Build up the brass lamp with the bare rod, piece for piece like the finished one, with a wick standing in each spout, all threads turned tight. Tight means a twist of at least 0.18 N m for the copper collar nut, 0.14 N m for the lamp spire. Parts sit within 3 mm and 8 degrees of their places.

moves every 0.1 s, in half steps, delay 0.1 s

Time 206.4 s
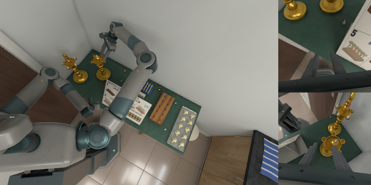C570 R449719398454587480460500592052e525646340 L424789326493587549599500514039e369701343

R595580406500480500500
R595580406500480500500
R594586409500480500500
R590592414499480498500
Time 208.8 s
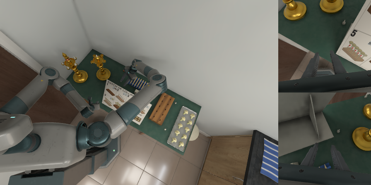C570 R485782373453584473450500587045e544676326 L424789326493587549599500514039e369701343

R495504557498552508500
R495504557498552508500
R495504557499554510500
R497504556499554510500
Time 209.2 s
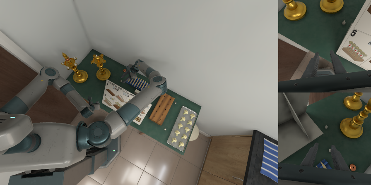C570 R484783382444581486476500597045e545680324 L424789326493587549599500514039e369701343

R496504554501554509500
R497502556502554511500
R498504553502554511500
R499502555502554511500
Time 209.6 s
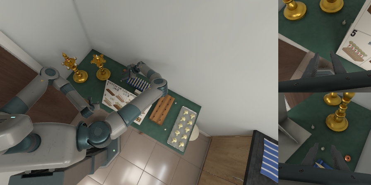C570 R484784391438578503505500600045e547682322 L424789326493587549599500514039e369701343

R499502555504552510500
R499502555504552510500
R501502556505552509500
R502502557505554509500
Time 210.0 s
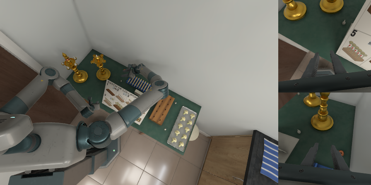C570 R484785400437575522533500594045e548684319 L424789326493587549599500514039e369701343

R504504556505554509500
R505504558505554509500
R505504558507554507500
R504502561507552507500
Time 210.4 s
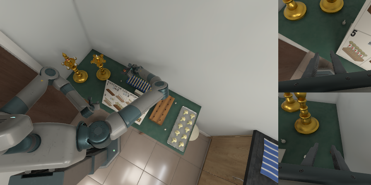C570 R484786409443571541558500581045e549685319 L424789326493587549599500514039e369701343

R506504560509552506500
R505508558509550506500
R505516551509548506500
R506524536508540505500
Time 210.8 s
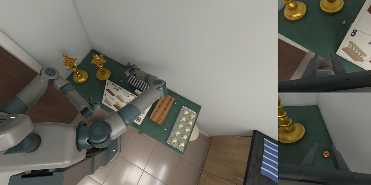C570 R485787419454567558578500562045e546685322 L424789326493587549599500514039e369701343

R504534521507532503500
R502534508
R501530502503512501500
hold
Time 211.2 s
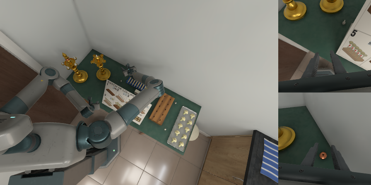C570 R486792423463564567588500548045e543689324 L424789326493587549599500514039e369701343

R499508498
hold
hold
hold
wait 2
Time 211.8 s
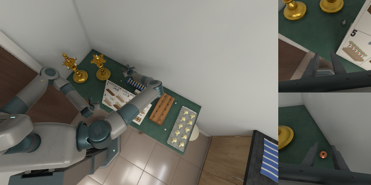C570 R486794423464564568588500547045e542692324 L424789326493587549599500514039e369701343

hold
R497496499
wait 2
R499504498
R499514498
R499534498
R499548498
R499550498
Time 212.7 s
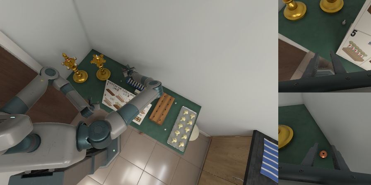C570 R486796423464564568588500547045e542694323 L424789326493587549599500514039e369701343

R499544498
R498530497
R498518497
hold
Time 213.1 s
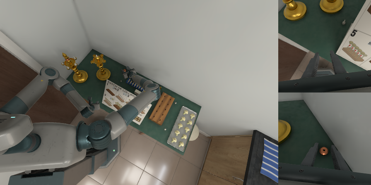C570 R486804423464564568588500547045e540703322 L424789326493587549599500514039e369701343

hold
hold
R499498498500500500460
R499498498500500500460
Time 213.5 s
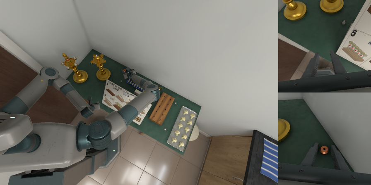C570 R486805423464564568588500547045e539704321 L424789326493587549599500514039e369701343

R499496498500500500469
hold
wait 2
R498488497
R498478497
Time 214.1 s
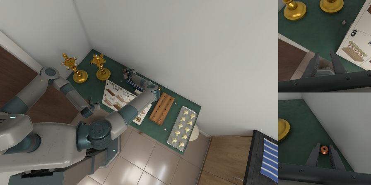C570 R486805423464564568588500547031e539704321 L424789326493587549599500514039e369701343

R499460498
R497442499
R497428499500506500500
R494420499499510498500
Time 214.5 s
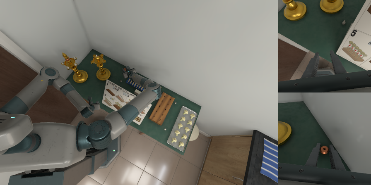C570 R487800423464564568588500547031e541700322 L424789326493587549599500514039e369701343

R493416497499514498500
R493412497499518498500
R492410495500520500500
R491406496500522500500
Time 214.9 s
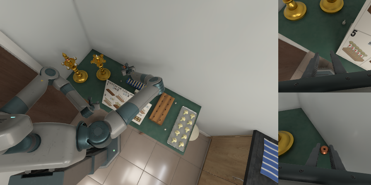C570 R485787423469564570592500540031e542685326 L424789326493587549599500514039e369701343

R490398495500526500500e500426512
R488388496500530500500e507436500
R482378494499534498500e508444498
R476370491499536498500
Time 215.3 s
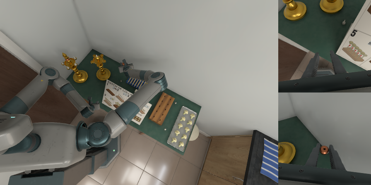C570 R484771423480564574597500526031e543673328 L424789326493587549599500514039e369701343

R464364487499540498500
R452362483500542500500e467432530
R433368478500544500500e442432550
R416378474500546500500e420436565
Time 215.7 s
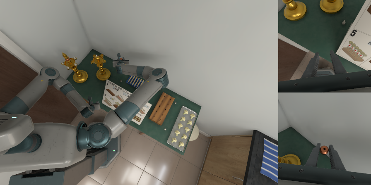C570 R479751421496564577600500505031e542663328 L425789326493587549599500514039e369702344

R400388470499546498500e394442579
R390398469499546498500e372446586
R383404466502546499500e359452584
R380406466502544499500e351452578
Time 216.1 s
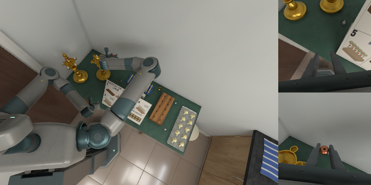C570 R465734417515565575598500481031e529654339 L424789326493587549599500514039e369701343

R380408466502542499500e347456568
R382410465502540499500e345458558
R385418465500536500500e348462547
R390430467502532499500
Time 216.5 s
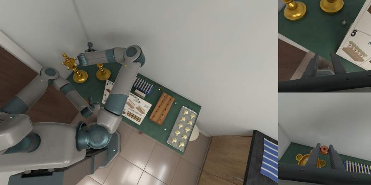C570 R447721412531564570591500459031e506646350 L424789326493587549599500514039e369701343

R418460473500524500500
R446492481500516500500
R475508490
hold
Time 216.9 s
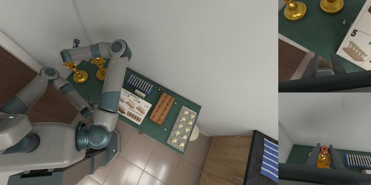C570 R435715408540564565585499448031e488643354 L424789326493587549599500514039e369701343

hold
hold
hold
hold
hold
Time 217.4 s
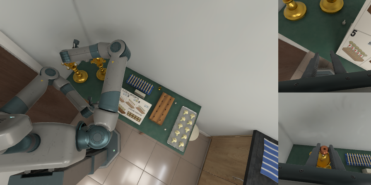C570 R434716408540564565585500447031e486644355 L424789326493587549599500514039e369701343

R499498498
R499500498
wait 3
R501506497
R501516497
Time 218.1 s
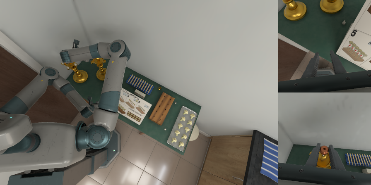C570 R434716408540564565585500447031e486644355 L424789326493587549599500514039e369701343

R501530497
R501540497
R498544497
R498542497e490528506
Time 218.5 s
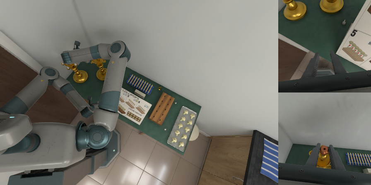C570 R434720408540565565585500447031e486647356 L424789326493587549599500514039e369701343

R498532497
R498522497502500499515
hold
hold
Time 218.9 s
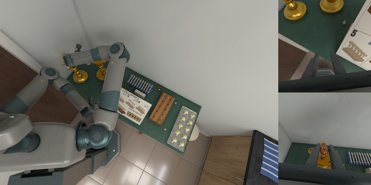C570 R434726408541564565585500447042e485650356 L424789326493587549599500514039e369701343

R499500498
hold
hold
R498498497493500504500
R498498497485500509497
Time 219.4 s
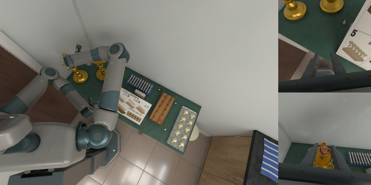C570 R434727409541564565585500447046e485651356 L424789326493587549599500514039e369701343

R498498497474500518500
R498498497465500524500
R497498495458500528500
R496500493456500527500
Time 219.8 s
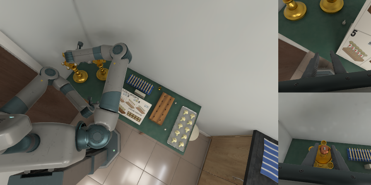C570 R434727408536573558585500447043e489650356 L424789326493587549599500514039e369701343

R494500494454500528500e539504490
R493502493455500530500
R493502493455500530500
R493502493455500530500
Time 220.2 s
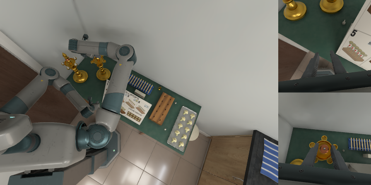C570 R434727408524590537585499447043e496651354 L424789326493587549599500514039e369701343

R493504493455500530500
R493504493457500529500
R493504493462500526500
R496502493469492519500
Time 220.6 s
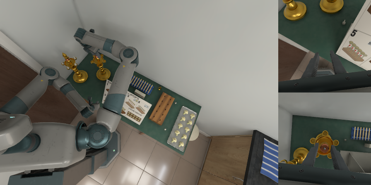C570 R433728407509599514585500447043e500654353 L424789326493587549599500514039e369701343

R497500495480458510500
R497498495489418505500e495512503
R497498495496386500500
R498496497500370500500
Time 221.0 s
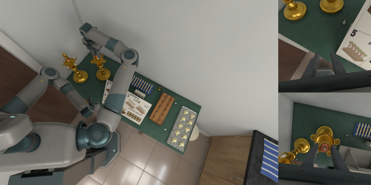C570 R433729407500600501593500462043e500658354 L424789326493587549599500514039e369701343

R498498497500364500500e494504501
R498500497500362500500
R499498498500360500500
R499496498502360499500
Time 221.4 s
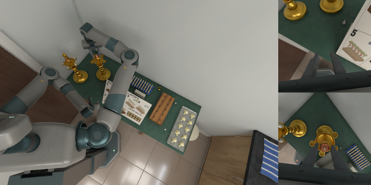C570 R433729406500600500595500531043e500658354 L424789325493587549599500514039e369701343

R499496498502360499500e493508504
R498498497502362499500
R498498497500362500500
R498500497500362500500e492502502
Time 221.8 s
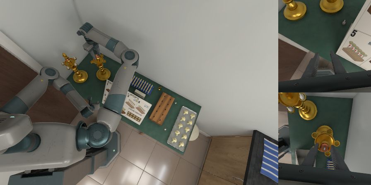C570 R433729407500600500548500588043e500659354 L424789326493587549599500514039e369701343

R499498498500360500500
R497498499502368499500
R496496498502402499500
hold
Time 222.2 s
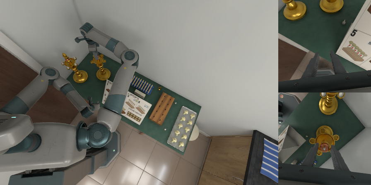C570 R433729407500600500476500597043e500660354 L425789326493587549599500514039e369702344

R498498497500476500500
R498498497500492500460
R498498497500498500460
R499498498500500500469
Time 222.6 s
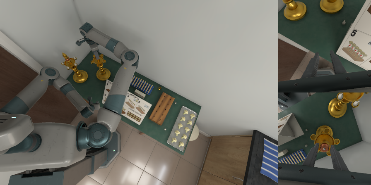C570 R433729406500600500453500588031e500660354 L424789326493587549599500514039e369702344

hold
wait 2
R499498498500544500500
R498498497500586500500
R498498497500624500500e494496501
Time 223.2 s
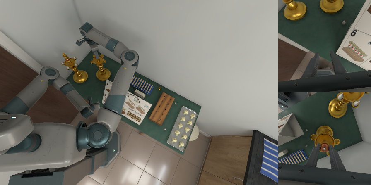C570 R433729406500600500456500590031e500660354 L424789326493587549599500514039e369702344

R498498497500638500500
R498498497500644500500
R498498497500644500500
R498498497500646500500e492494502
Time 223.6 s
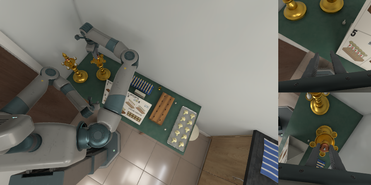C570 R433729406500600500523500597031e500660353 L424789326493587549599500514039e369702344

R498498497500646500500
R498498497500646500500
R498498497500646500500
R498498497500646500500e494494501
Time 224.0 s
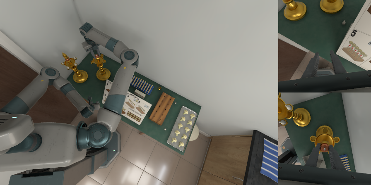C570 R433729407500600500585500553031e500659353 L424789326493587549599500514039e369702344

R498498497500646500500
R498498497500646500500
R498498497500646500500
R498496497500646500500e494494501
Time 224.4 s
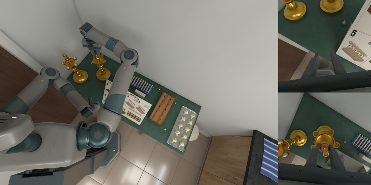C570 R433729407500600500597500477031e500658353 L424789326493587549599500514039e369702344

R498496497500646500500
R498496497500646500500
R496496498500646500500e494496501
R496496498500646500500
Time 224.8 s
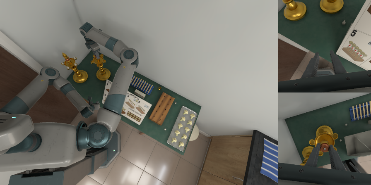C570 R433729407500600500553500415031e500657353 L424789326493587549599500514039e369702344

R496496498502640499500e493488500
R496496498502604499500
hold
hold
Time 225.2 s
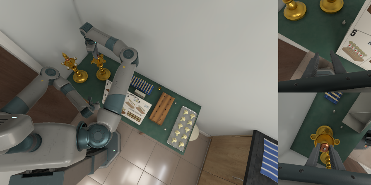C570 R433729406500600500482500402031e499655353 L425789325493587549599500514039e369702344

hold
hold
hold
R496496498501500502512
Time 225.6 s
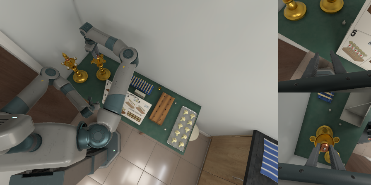C570 R433729406500600500471500404031e499655353 L424789326493587549599500514039e369702344

hold
hold
hold
R501498497500492500500
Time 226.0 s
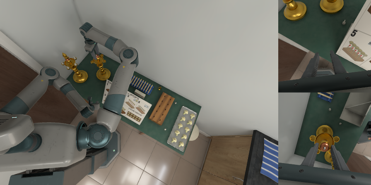C570 R433729406500600500471500404043e499655353 L424789326493587549599500514039e369702344

R499498498502454499500
R498498497502410499500
R498498497501374497500e495512503
R498498497499356498500
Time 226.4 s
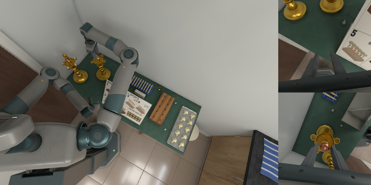C570 R433729407500600501489501401043e500655353 L424789326493587549599500514039e369702344

R498498497499350498500
R498500497500348500500e495510503
R498498497500348500500
R498498497500346500500
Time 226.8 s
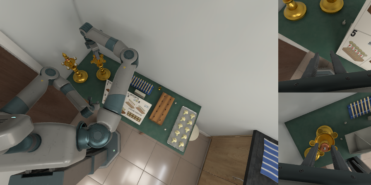C570 R433729406500600500562500422043e500657353 L424789326493587549599500514039e369702344

R498496497500346500500e495510503
R498498497500346500500
R499498498499348498500
R499498498500348500500e494506501
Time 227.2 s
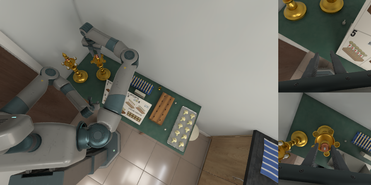C570 R433729406500600500600500493043e500658353 L424789326493587549599500514039e369702344

R497498499502348499500
R499498498502346499500
R498496497502346499500e495506503
R498498497500346500500
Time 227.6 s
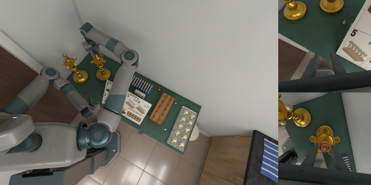C570 R433729407500600500574500568043e500659353 L424789326493587549599500514039e369702344

R498498497500348500500
R498498497500348500500e495510503
R498498497502348499500
R498498497502346499500
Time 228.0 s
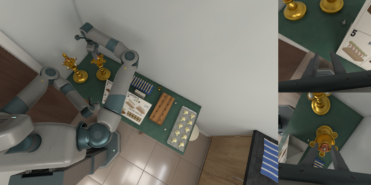C570 R433729406500600500500500600043e500660354 L424789326493587549599500514039e369702343

R498500497502346499500e494502501
R499498498500346500500
R497496499500348500500
R498496497500348500500
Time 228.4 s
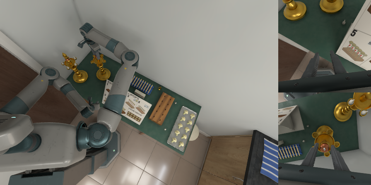C570 R433729406500600500427500568043e500661354 L425789325493587549599500514039e369702344

R498496497500348500500e493506504
R498498497500346500500
R498498497502346499500
R498500497502354499500e494504501
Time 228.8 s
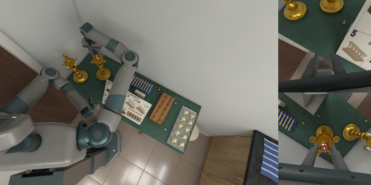C570 R433729406500600500400500493043e500662354 L424789326493587549599500514039e369701344

R498498497500392500500
hold
R497494499500474500500
R498496497500492500460
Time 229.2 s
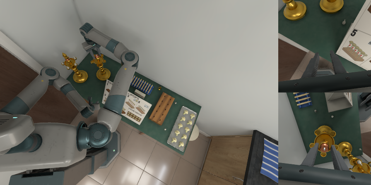C570 R433729406500600500425500434043e500662354 L424789326493587549599500514039e369702344

R498498497500498500460
R498498497500500500469
hold
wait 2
R498498497500546500500
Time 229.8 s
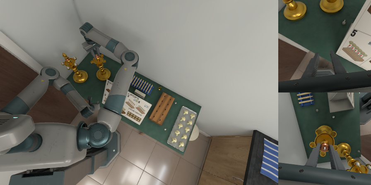C570 R433729407500600500427500432031e500662354 L424789326493587549599500514039e369702344

R498498497500592500500
R498498497500630500500e494498501
R498498497500644500500
R498498497500650500500
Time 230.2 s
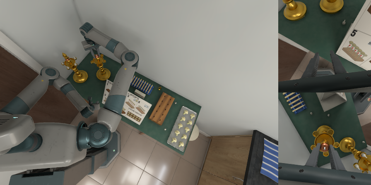C570 R433729407500600500408500462031e500662354 L424789326493587549599500514039e369702344

R498498497500652500500
R498498497500652500500e495496503
R498498497500652500500
R498498497500654500500
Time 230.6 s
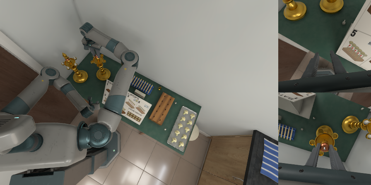C570 R433729407500600500409500540031e500662354 L424789326493587549599500514039e369703344

R498498497500654500500e494494501
R496498498500654500500
R496498498500654500500
R496498498500654500500e494498501
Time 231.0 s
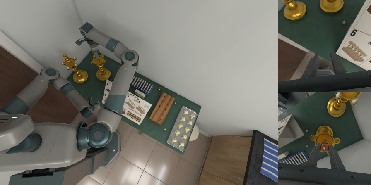C570 R433729406500600500467500595031e500660354 L425789325493587549599500514039e369702344

R496498498500652500500
R496498498500652500500e494494501
R496498498500652500500
R496498498500654500500e494494501
